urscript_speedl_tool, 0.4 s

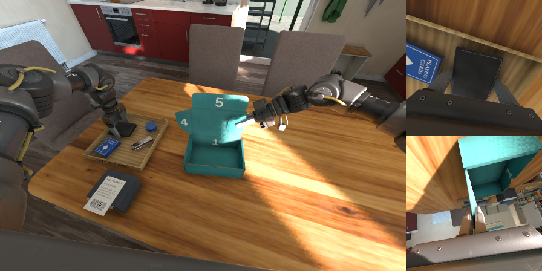R 141 419 433, -82 57 3, -6 -3 -100, 6. L -411 562 542, 0 100 0, 17 0 98, 88. Base. Camera 1342, 0 75 66, 100 0 0

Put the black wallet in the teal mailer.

speedl(in_tool([0.000, 0.000, 0.000, 0.00, 0.00, 0.00]), a=5) # right
rq_move(255) # right
speedl(in_tool([-0.035, -0.019, -0.146, 0.00, 0.00, 0.00]), a=5) # left
rq_move(75) # left
set_base([0.000, 0.000, 0.000])
